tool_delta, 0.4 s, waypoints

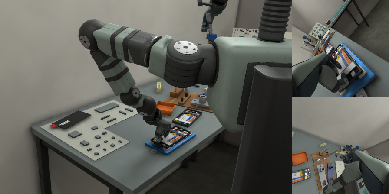R 266 216 1264, 0 100 0, -9 0 100, 81, tips 13 -10 103, 18 89 104, 3 90 105, -11 90 102. L 95 589 1011, 3 100 4, -60 5 -80, 7, tips 15 -25 91, 15 -53 91, 5 -36 62, -8 -34 55. Base. Camera 618, 2 38 92, 100 -5 0

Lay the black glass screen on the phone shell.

R500499500 L452512487499499477523t499516501i499484501m500500500r500500500 B500500500
